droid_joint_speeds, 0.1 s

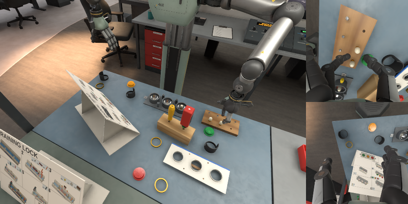R joints 131 52 -126 124 -74 18 67, 442 -274 318, 0 0 -100, 0 100 0, 126, tips 0 -75 145, 23 74 147, 0 74 147, -23 74 147. L joints 92 69 -121 92 -60 0 -53, 458 486 84, 0 -1 -100, 97 26 0, 32, tips 0 26 145, 23 -102 129, 0 -24 146, -23 -102 129. Torso joints 834. Base. Camera 1103 356 759, -62 -28 -73, -44 90 2

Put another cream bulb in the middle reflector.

[0.00, -0.01, 0.00, -0.01, 0.00, 0.00, 0.00, 0.00, 0.000, 0.000, 0.000, 0.000, 0.000, 0.000, 0.000, 0.000, 0.000, 0.000, 0.000, 0.000, -0.21, -0.13, -0.01, -0.17, 0.21, 0.01, -0.02, 0.74, 0.000, 0.000, 0.000, 0.000, 0.000, 0.000, 0.000, 0.000, 0.000, 0.000, 0.000, 0.000, -0.001, 0.000, 0.000, 0.00]
